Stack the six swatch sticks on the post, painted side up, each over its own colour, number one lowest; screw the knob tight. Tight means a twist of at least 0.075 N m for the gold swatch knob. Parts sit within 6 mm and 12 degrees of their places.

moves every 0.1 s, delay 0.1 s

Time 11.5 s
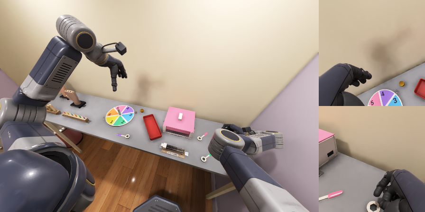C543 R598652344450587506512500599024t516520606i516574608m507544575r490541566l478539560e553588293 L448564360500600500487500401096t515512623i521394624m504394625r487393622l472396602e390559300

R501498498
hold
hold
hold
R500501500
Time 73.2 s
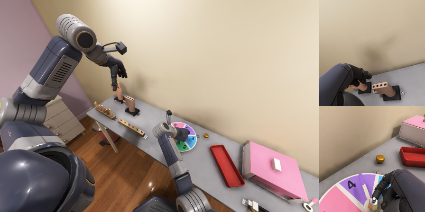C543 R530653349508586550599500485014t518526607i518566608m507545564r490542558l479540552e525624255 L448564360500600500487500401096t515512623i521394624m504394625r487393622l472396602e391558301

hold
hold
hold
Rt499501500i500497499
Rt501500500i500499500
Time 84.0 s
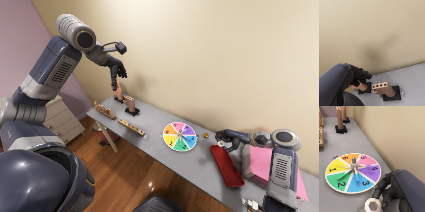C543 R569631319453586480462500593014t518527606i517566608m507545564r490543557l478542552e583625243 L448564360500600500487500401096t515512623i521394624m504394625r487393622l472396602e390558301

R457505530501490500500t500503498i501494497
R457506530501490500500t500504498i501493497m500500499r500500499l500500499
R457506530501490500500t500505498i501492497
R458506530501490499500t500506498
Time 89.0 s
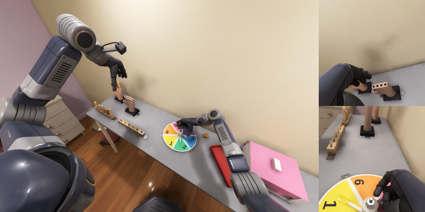C543 R533647347460587470441500580024t517520606i517574608m507544574r490540566l479539560e575617266 L448564360500600500487500401096t515512623i521394624m504394625r487393622l472396602e391558300

R540480476500517500500
R542481473500518500500
R541483472500519500500e504514466
R540484472499519500500
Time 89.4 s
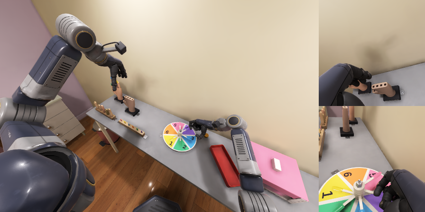C543 R551639337453587483465499594024t517520606i517574608m507544574r490540566l479539560e578625251 L448564360500600500487500401096t515512623i521394624m504394625r487393622l472396602e390558301

R540484472499519500500
R540484472500519500500
R540485472500518500500
R540485472499518500500
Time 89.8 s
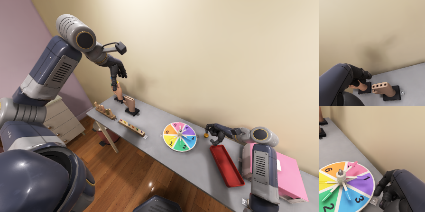C543 R568632326450587497493499600024t517520606i517574608m507544574r490540566l479539560e575629239 L448564360500600500487500401096t515512623i521394624m504394625r487393622l472396602e390559301

R541485472499519500500
R540486472500519500500
R540488472500519500500
R540490472499519500500
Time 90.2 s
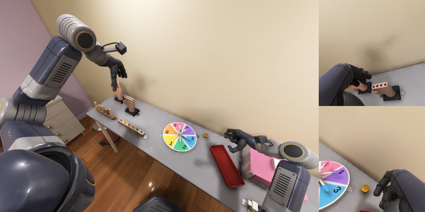C543 R586626315451587512522500597024t517520606i517574608m507544574r490540566l479539560e573631233 L448564360500600500487500401096t515512623i521394624m504394625r487393622l472396602e390559301

R539492472499518500500
R539494473500518500500
R539496473500519500500
R539497472500519500500
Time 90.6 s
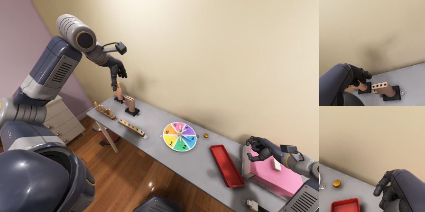C543 R603623304456586525549500587024t517520606i517574608m507544574r490540566l479539560e571632230 L448564360500600500487500401096t515512623i521394624m504394625r487393622l472396602e390559301

R539499472500519500500e500501492
R539501473499519500500e501500492
R538503473499519500500e500500494
R538504472500519500500
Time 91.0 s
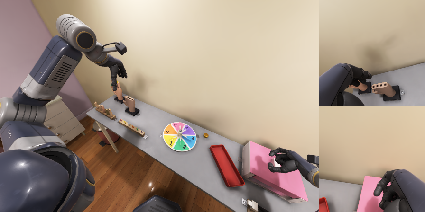C543 R620624293465586536572501570024t517520606i517574608m507544574r490540566l479539560e571632227 L448564360500600500487500401096t515512623i521394624m504394625r487393622l472396602e390559301

R538506473500519500500
R538507473500519500500
R539508473500519499500
R538509473500520499500
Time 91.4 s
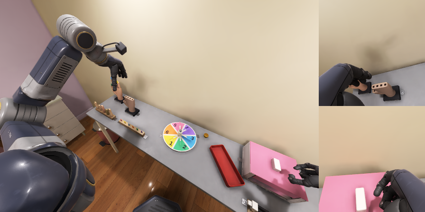C543 R638627281476586545589501546024t517520606i517574608m507544574r490540566l479539560e571632226 L448564360500600500487500401096t515512623i521394624m504394625r487393622l472396602e390559301

R538510473499520500500
R538511473500519500500
R538512474500519499500
R538514473500520499500
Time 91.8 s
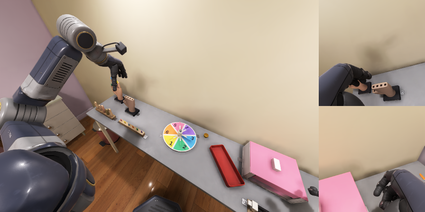C543 R655632270490586549598501519024t517520606i517574608m507544574r490540566l479539560e572632226 L448564360500600500487500401096t515512623i521394624m504394625r487393622l472396602e390559301

R537514474500520500500
R537515474500519500500
R538516474499519500500
R538517474499520500500e511496498
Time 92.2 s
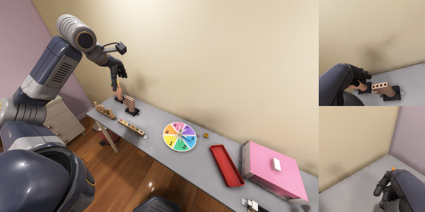C543 R673639259504587550599501489024t517520606i517574608m507544574r490540566l479539560e576631226 L448564360500600500487500401096t515512623i521394624m504394625r487393622l472396602e390559301

R537518475500520499500
R537519474500519499500
R538519475500519499500
R538519475499520500500
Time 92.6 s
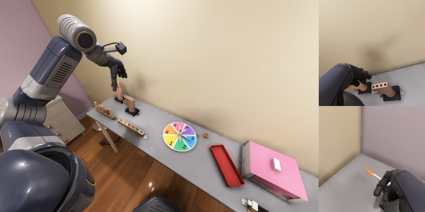C543 R690647248519586547592501461024t517520606i517574608m507544574r490540566l479539560e582628227 L448564360500600500487500401096t515512623i521394624m504394625r487393622l472396602e390559301

R537520476499519500500
R536519477500519499500
R531516480500516499500
R523511485500512500500
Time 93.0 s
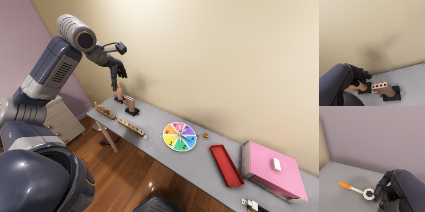C543 R706655238530587540579501439024t517520606i517574608m507544574r490540566l479539560e591623229 L448564360500600500487500401096t515512623i521394624m504394625r487393622l472396602e390559301

R513506491499508500500
R505502496
hold
hold
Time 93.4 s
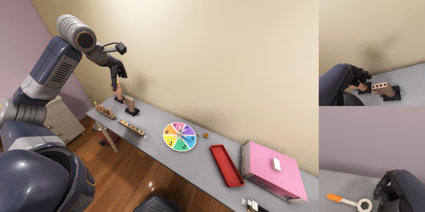C543 R710657236533587537574500433024t517520606i517574608m507544574r490540566l479539560e594621229 L448564360500600500487500401096t515512623i521394624m504394625r487393622l472396602e390559301

hold
R499499500
hold
R498499500
hold
R499499500
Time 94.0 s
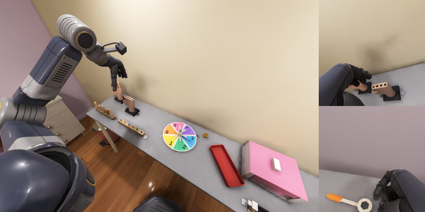C543 R709657236533587537574500433024t517520606i517574608m507544574r490540566l479539560e594621229 L448564360500600500487500401096t515512623i521394624m504394625r487393622l472396602e390559301

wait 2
R508507503501500499500
R515514505
R511515504
R504511501
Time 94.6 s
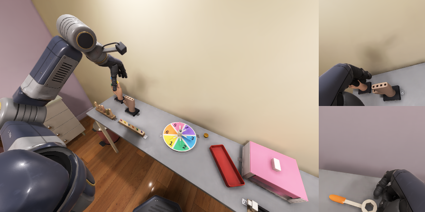C543 R713661238533586538574500433024t517520606i517574608m507544574r490540566l479539560e598618230 L448564360500600500487500401096t515512623i521394624m504394625r487393622l472396602e390559301

R500506499
R499501499
Ri499500500
hold
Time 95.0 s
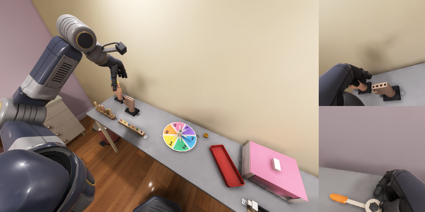C543 R714663238534586538574500433024t517520606i517574607m507544574r490540566l479539560e598618230 L448564360500600500487500401096t515512623i521394624m504394625r487393622l472396602e390559301

Rt500503500i500496500
Rt500504500i500495500
hold
Rt500504500i501495500
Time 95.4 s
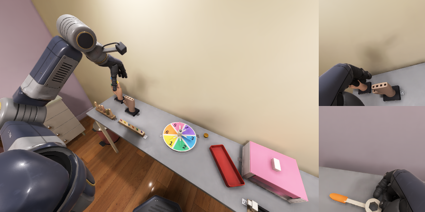C543 R714663238533586537574500433019t517523606i517570607m507544574r490540566l479539560e598618230 L448564360500600500487500401096t515512623i521394624m504394625r487393622l472396602e390559301

Ri501496500
Ri501496500
Rt499499500i500499500
Rt499502499i500497499m500500499r500500499l500500499
